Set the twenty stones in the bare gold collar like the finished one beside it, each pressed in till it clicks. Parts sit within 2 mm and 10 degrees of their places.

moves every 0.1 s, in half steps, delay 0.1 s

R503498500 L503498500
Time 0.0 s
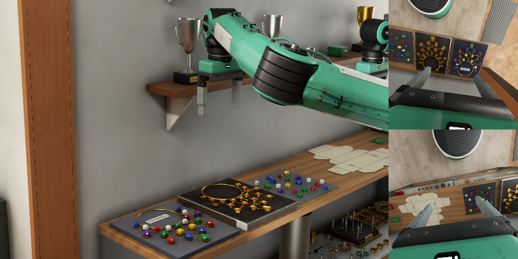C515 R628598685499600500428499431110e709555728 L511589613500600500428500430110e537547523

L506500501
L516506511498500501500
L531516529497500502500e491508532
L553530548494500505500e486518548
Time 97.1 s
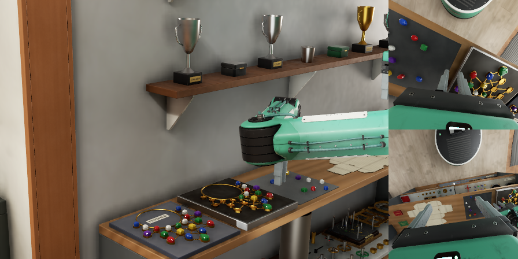C515 R642588670500600500428500431110e714547726 L563653659500600500450500413022e535593568

L586500548500482500500e527504573
L582504546502480499500e531510572
L575508541502480499500
L557508530500482500500
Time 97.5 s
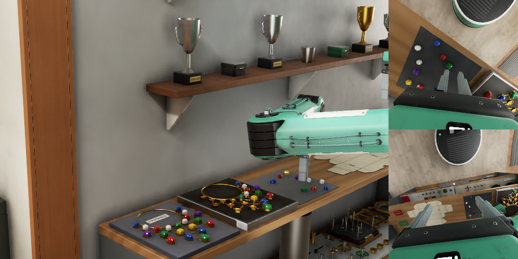C515 R642588670500600500428500431110e714547726 L582654670500600500463500407022e541594584

L543506521500486500500
L523502510503490500500
L510500503
hold
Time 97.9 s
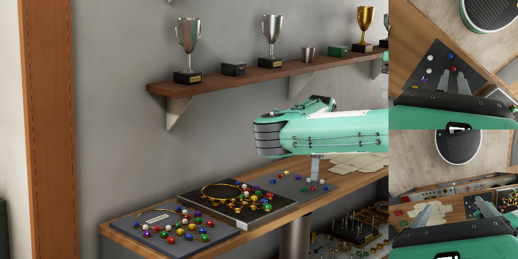C515 R642588670500600500428500431110e714547726 L590655674499600501473500404022e546597592

hold
hold
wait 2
L498498497
hold
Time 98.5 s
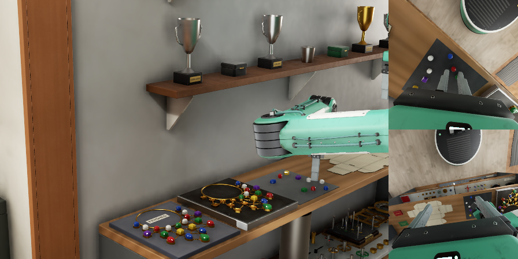C515 R642588670500600500428500431110e714548726 L590655674500600501472501404022e546597592

hold
hold
L502516499
L502532499
L500534497
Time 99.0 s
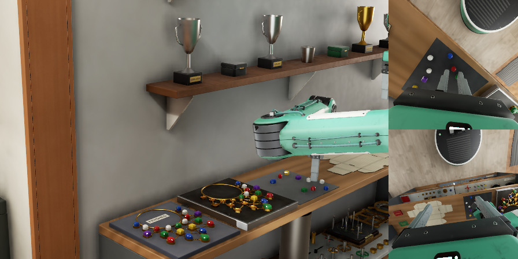C515 R642588670500600500428500431110e714548726 L590657674500600501472501404022e546598592

L500524497500500500500
L500516497
L502506499
hold
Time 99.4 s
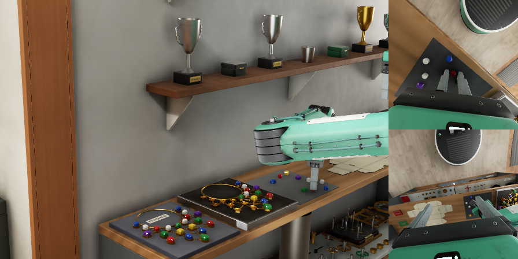C515 R642588670500600500428500431110e714548726 L590663674500600500472500404022e546601592

hold
L500498497500500500478
hold
hold
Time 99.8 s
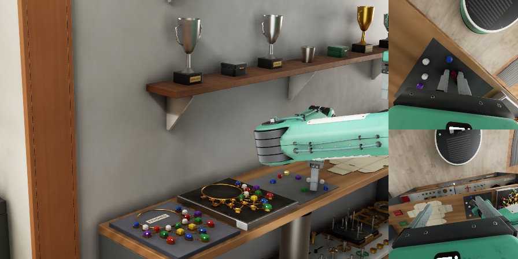C515 R642588670500600500428500431110e714548726 L590663674500600500472500404013e546601592

hold
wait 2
L498484497
L491466494
L478454487500508500500
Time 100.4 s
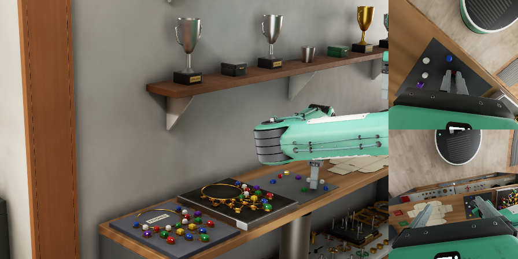C515 R642588670500600500428500431110e714548726 L589661674500600500472500404012e546601591

L461452474500514500500e478466474
L435462463500516500500
L417480452500518500500
L409492448500518500500
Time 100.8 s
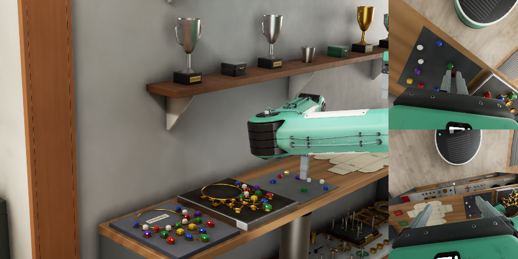C515 R642588670499600500428499431110e714547726 L578652668500600501463500407012e541594585

L409496448500516500500
L409498448500516500500e478486434
L407498449498518501500
L407498449498518501500
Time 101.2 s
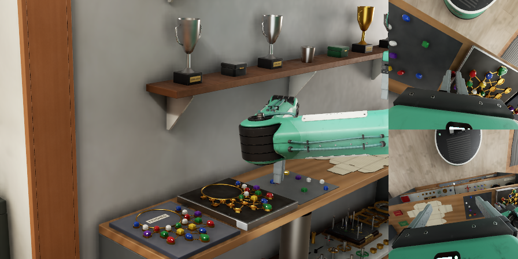C515 R642588670500600500428500431110e714547726 L557652657500600501450501413012e535592568

L409500448500516500500
L409498448500516500500
L410498450500516500500e493488450
L414502452500518500500
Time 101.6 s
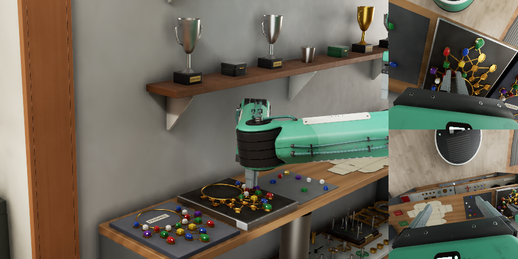C515 R642588670500600500428500431110e714547726 L536652646500600500439500420012e532591554

L421504457500518500500
L439504465498514501500
L456504475500512503500
L479502488501508502500
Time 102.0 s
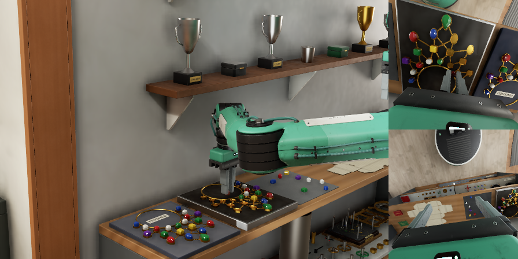C515 R642588670500600500428500431110e714548726 L520653637500600500430500428012e531589545

L494498495500504500500
hold
L502498499
hold
L502498499
hold
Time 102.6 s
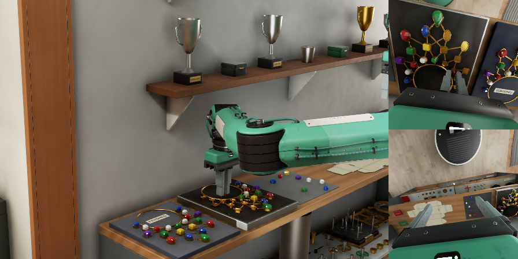C515 R642588670500600500428500431110e714548726 L518653636500600500428500431012e531589544

hold
L503496500
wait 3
L504508499
L504516499
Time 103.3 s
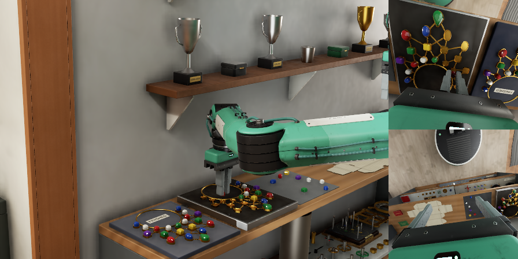C515 R642588670500600500428500431110e714548726 L518653637500600500428500430012e531589544

L502516499
L500512500
L502508499
L503502500500500500510
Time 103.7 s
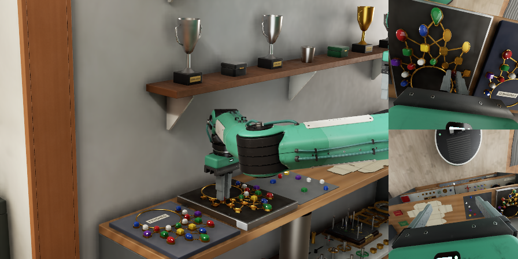C515 R642588670500600500428500431110e714548726 L518657636500600500428500430012e532591544

L503500500500500500506
hold
L502498499
L502494499
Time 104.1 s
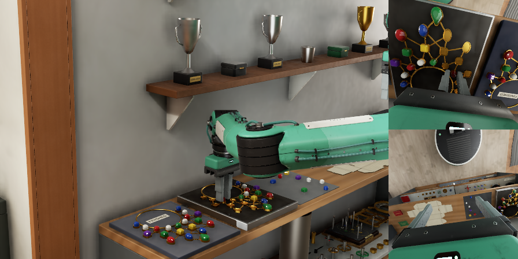C515 R642588670500600500428500431110e714548726 L518658637500600500428500431018e532591544

L502486499
L502478499
L502482499
hold
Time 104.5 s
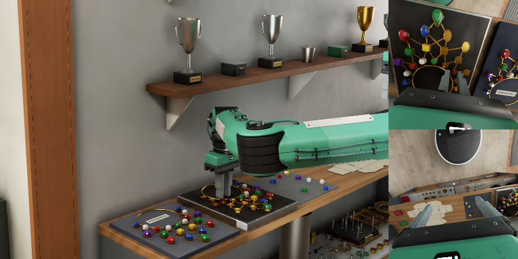C515 R642588670500600500428500431110e714548726 L518655637500600500428500431018e532590544

hold
L502498499500500500482
hold
hold
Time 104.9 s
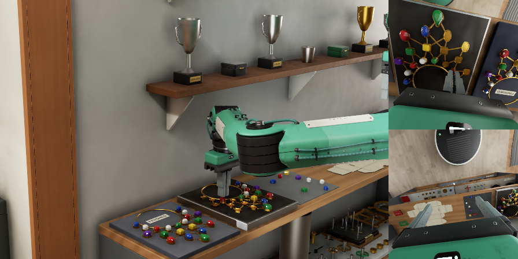C515 R642588670500600500428500431110e714548726 L518655637500600500428500431000e532590544

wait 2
L502502499
L502508499
L503512500e500500507
L503512500
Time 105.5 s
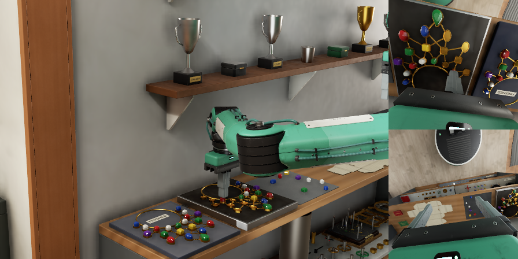C515 R642588670500600500428500431110e714548726 L518656636500600500428500431000e532591544

L502516499
L502518499500500500500
hold
L503518500
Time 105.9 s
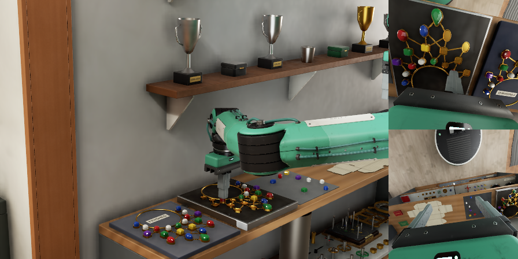C515 R642588670499600500428500431110e714547726 L518656636500600501428500430000e532590544

hold
hold
L502508499
L502498499
L503488500
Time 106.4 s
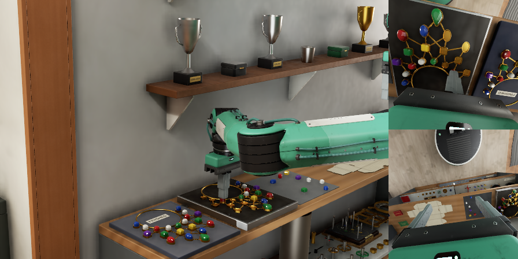C515 R642588670500600500428500431110e714548726 L518656636500600500428500430000e532590544

L507482502500500500523
L530482513500502500500
L556486528
L578492542501502502500
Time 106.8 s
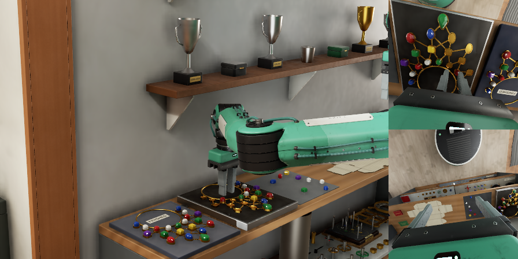C515 R642588670500600500428500431110e714547726 L522653639500600500428500431023e531589545

L591498549501504502500e503502548
L598500552500504500500e505502561
L598498552e509508566
L597498553500502500500e512508566
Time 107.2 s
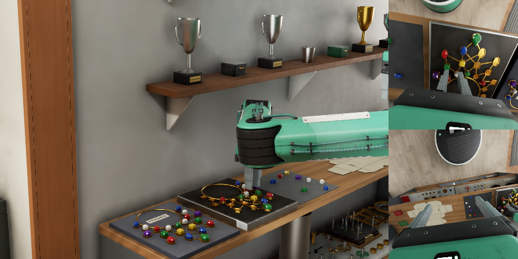C515 R642588670500600500428500431110e714548726 L542653650499600500426500433023e532590555

L597498553500504500500
L597498553
L597500550502504499500
L590504548
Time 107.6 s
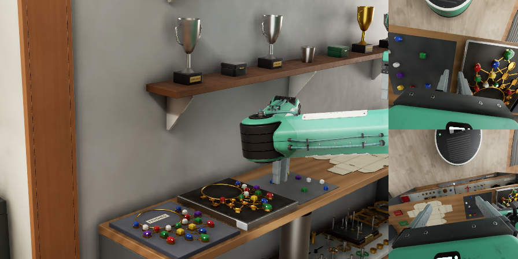C515 R642588670500600500428500431110e714547726 L564653662499600500425500434023e536592570

L583508545500502500500e528508571
L566508535500502500500
L545506524
L526504511502502499500
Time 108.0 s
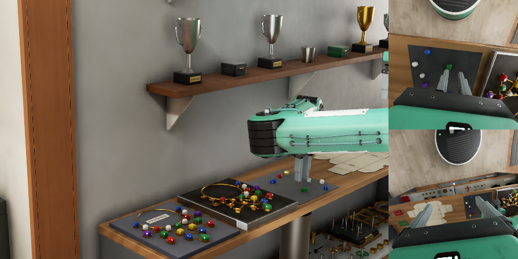C515 R642588670500600500428500431110e714547726 L580655671499600500423500436023e541594585

L510500503
hold
hold
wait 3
L499498496
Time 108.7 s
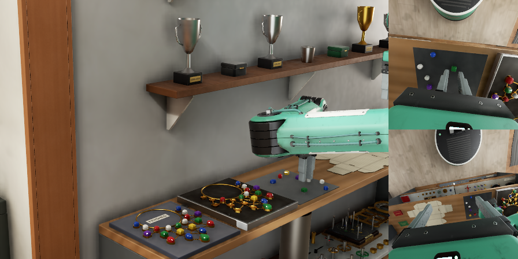C515 R642588670500600500428500431110e714547726 L582655672500600501423500436023e542595587

hold
hold
hold
L499516498
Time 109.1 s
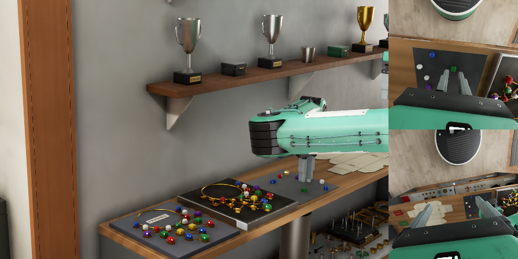C515 R642588670500600500428500431110e714547726 L582655672500600501423500436023e542595587

L499534498
L502534499
L502524499
L502514499
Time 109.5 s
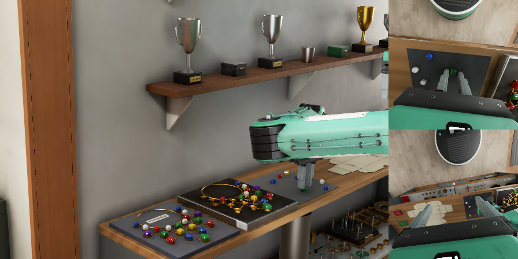C515 R642588670500600500428500431110e714547726 L582661672500600501423500436023e543598587

L500506497
L500502497
hold
L502498499500500500477
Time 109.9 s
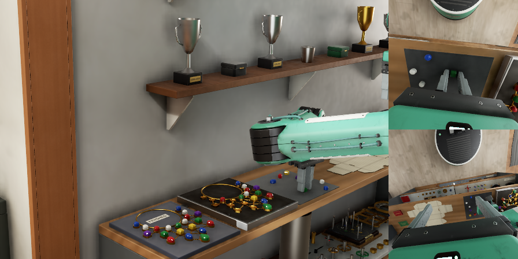C515 R642588670500600500428500431110e714547726 L582663672500600501423500436023e543599587

hold
hold
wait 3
L498484497
L495470494
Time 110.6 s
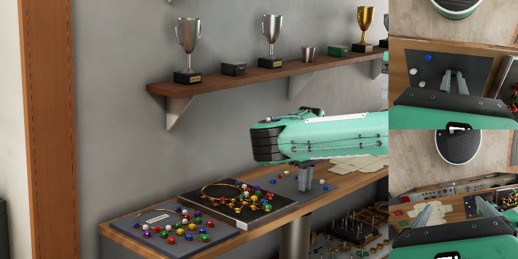C515 R642588670500600500428500431110e714547726 L582663672500600501423500436014e543599587

L484458485
L469452475500498500500e482468476
L449462461500496500500
L433474447
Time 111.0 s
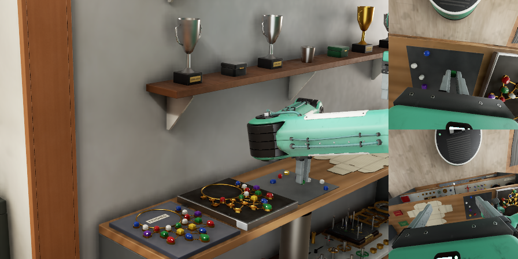C515 R642588670500600500428499431110e714547726 L578655669500600501423500436014e540594583

L424488442500498500500
L424496442500496500500
L421498441
L424498442498498501500e485490434
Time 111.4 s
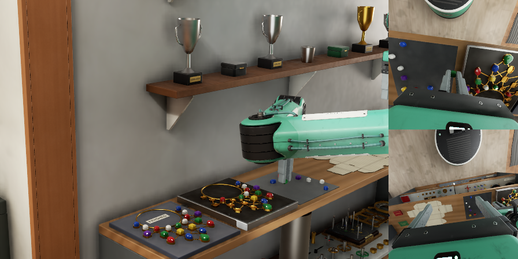C515 R642588670500600500428500431110e714547726 L562652657500600501425501434014e535592567

L424498442498496501500e488486437
L425498443
L425498443500498500500
L423500443500496500500
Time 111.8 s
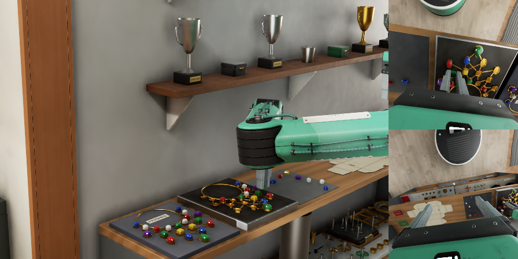C515 R642588670500600500428500431110e714548726 L545652645500600501426500432014e532590552

L428504447
L436506451498498501500
L449504461498498501500e500492470
L465502473500498500500
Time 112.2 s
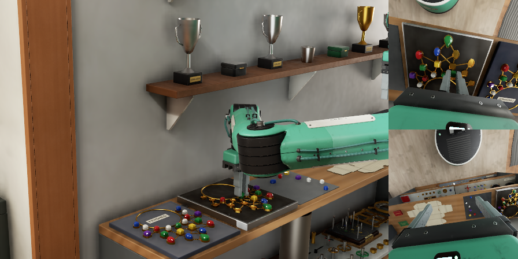C515 R642588670500600500428500431110e714548726 L528653633500600500428500431014e532589540

L481500484
hold
L502498499
hold
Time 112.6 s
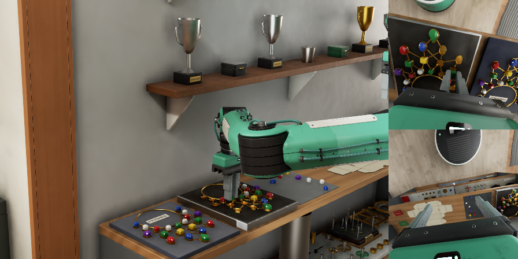C515 R642588670500600500428500431110e714548726 L523653629500600500428500430014e532588536

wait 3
L503496500
hold
hold
L503498500
hold
L502500499
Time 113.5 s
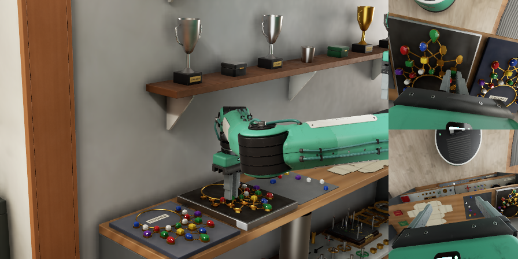C515 R642588670500600500428500431110e714548726 L523653629500600500428500430014e532588536

L502508499
L502514499
L502516499
L502512499
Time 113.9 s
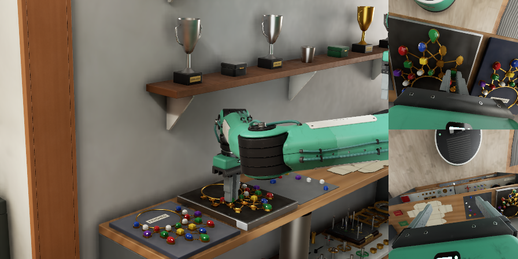C515 R642588670500600500428500431110e714548726 L523655629500600500428500430014e532589536

L502508499
L502502499500498500510
L503500500500498500506
hold
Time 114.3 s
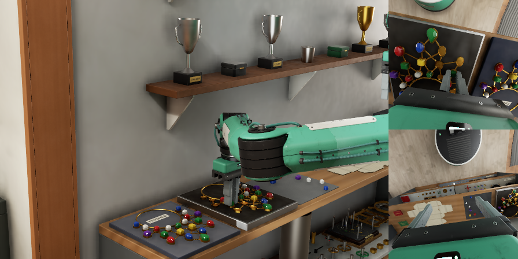C515 R642588670500600500428500431110e714548726 L523657629500600500429500430022e532590537

L502498499
hold
L502496499
L502494499
L502486499
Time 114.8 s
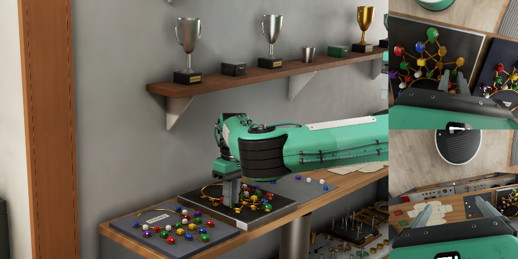C515 R642588670500600500428500431110e714548726 L523658629500600500429500430020e532590537

L502480499
L503484500
L503492500
hold
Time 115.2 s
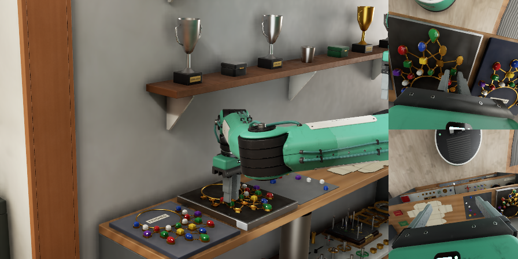C515 R642588670500600500428500431110e714548726 L523655629500600500429500430020e532589536

L502496499501502502480
hold
L502498499500500500500
hold
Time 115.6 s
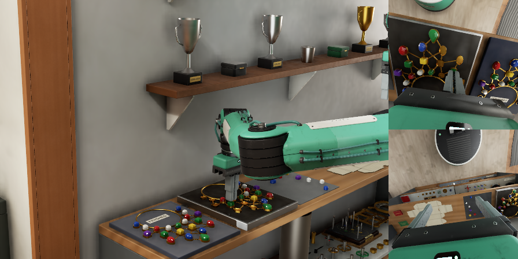C515 R642588670500600500428500431110e714548726 L523654629500600501428500430000e532589536

hold
L502504499
L502508499
L503510500
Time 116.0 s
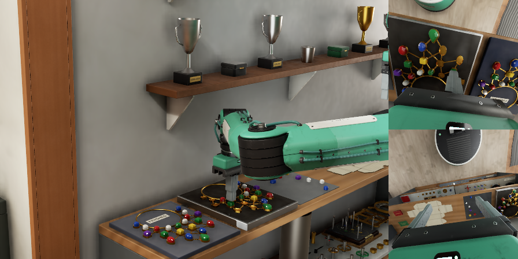C515 R642588670500600500428500431110e714548726 L523655629500600500428500430000e532589536

L503512500
L503516498
L503520498
hold
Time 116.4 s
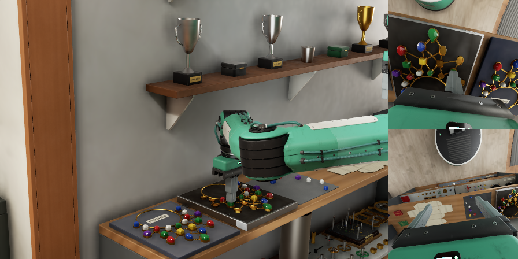C515 R642588670499600500428500431110e714548726 L523656629499600501429500430000e532590536

hold
L504508499
L504498499
L504490499
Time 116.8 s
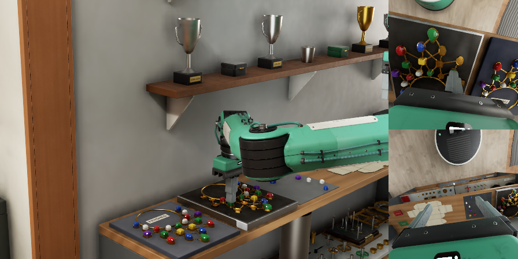C515 R642588670500600500428500431110e714548726 L523656629499600500429500430000e532590536

L507482502500502500522
L518482524500512500500
L534486552500526500500e498496554
L548492574500532500500e499496573
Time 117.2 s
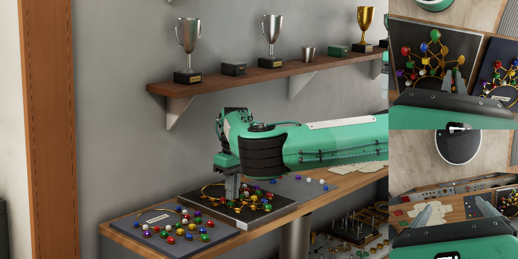C515 R642588670500600500428500431110e714548726 L525654632500600500426500433020e532589539

L556496585500530500500e503502585
L560500590500530500500e509508596
L558498591500532500500e514506596
L558496591501532502500e520508597
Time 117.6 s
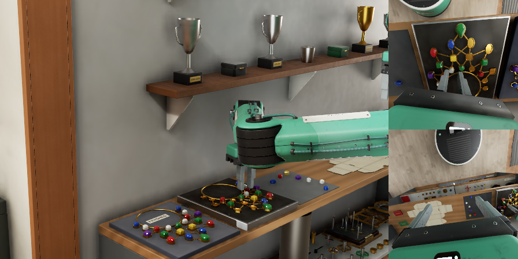C515 R642588670500600500428500431110e714548726 L536653650500600500412500453022e532590556

L560498590503530500500e524506596
L560498590502530499500e530504597
L558498591500532500500e537500600
L558498591500532500500
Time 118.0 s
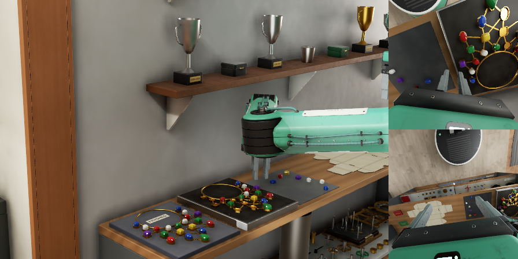C515 R642588670500600500428500431110e714547726 L549653670500600500403500475022e538590578

L558500589503530500500
L556504585503530500500
L550508577500532500500
L539508559500528500500
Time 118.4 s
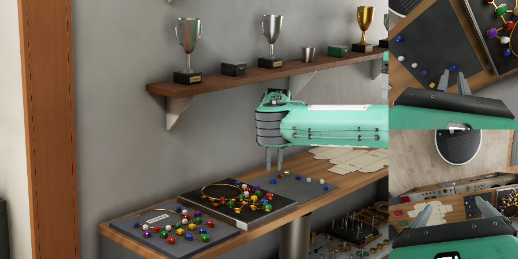C515 R642588670500600500428500431110e714547726 L562654691500600500400500499022e548591598

L527506540503524500500
L516502521503516500500
L506500505
L500498500
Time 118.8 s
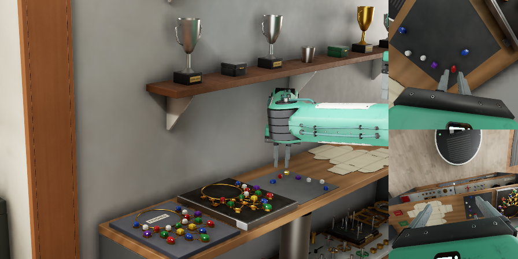C515 R642588670500600500428500431110e714547726 L568655701501600500402500518022e556592608

L499498498500500500500
hold
hold
hold
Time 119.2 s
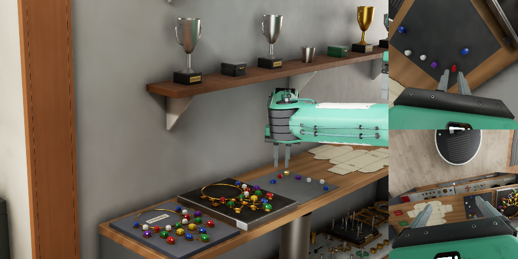C515 R642588670500600500428499431110e714547726 L568655701500600500402500518022e556592608

hold
L499498496
L498498494e499492498
Le500494500
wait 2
